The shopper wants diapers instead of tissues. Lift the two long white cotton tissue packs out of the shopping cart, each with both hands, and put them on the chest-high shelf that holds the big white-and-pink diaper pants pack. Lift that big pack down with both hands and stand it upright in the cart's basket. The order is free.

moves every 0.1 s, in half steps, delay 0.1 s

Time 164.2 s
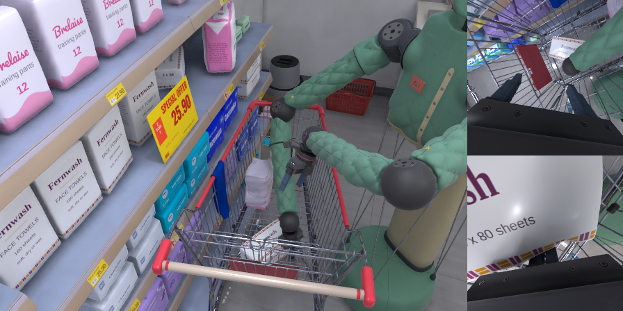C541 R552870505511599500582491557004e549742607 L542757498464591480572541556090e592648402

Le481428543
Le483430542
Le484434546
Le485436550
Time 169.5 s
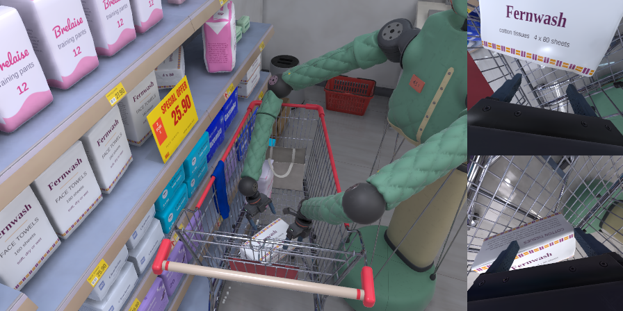C541 R523854535535592484577481561110e549730637 L550854499474595486575529559090e585703429

R504556499500502500500 L499556502
R504552499 L499554504
R506542498 L497542505
R512528490 L496528509
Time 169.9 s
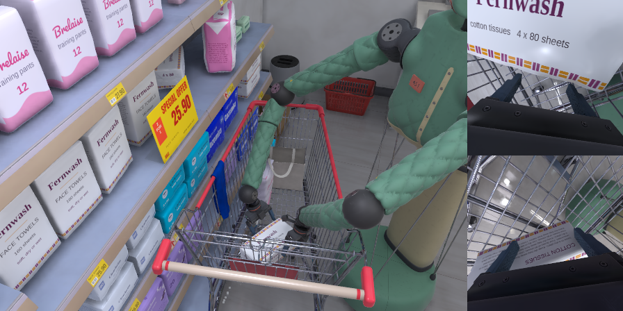C541 R524866534536592484577481561110e552737631 L549866500474595486575529559090e588714433

R512512484 L492514515
R519502478 L486504518
R521498478 L486496518
R517494481 L488492518
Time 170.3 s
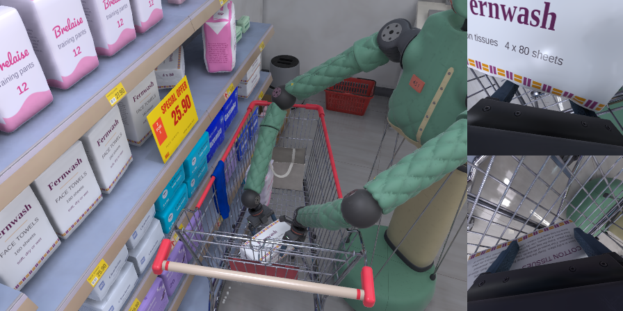C541 R527868531535592484577481560110e552739629 L547868503474595486575530559090e588716437

R516486481 L490486517
R513472486 L495474512
R509458489 L496458509
R509444487 L494442508
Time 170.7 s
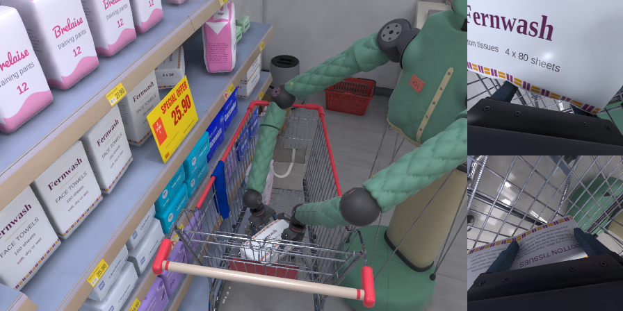C541 R528864530535593485578481560110e551737631 L546864504474595485575529559090e587713436

R509444489 L496442509
R507454490 L496454509
R509468489 L496468507
L496482507
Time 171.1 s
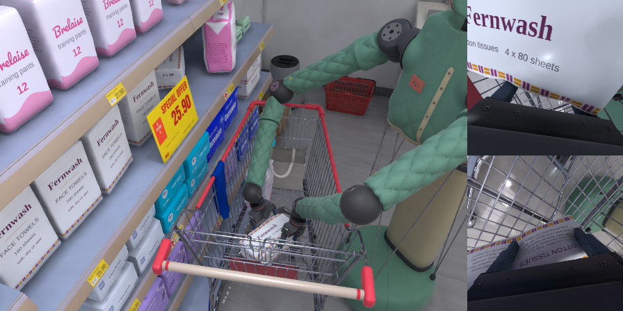C541 R528855529535593485578481560110e550733634 L546855505474595485575529559090e585707433

R510492491
hold
L496494507501502502500
hold
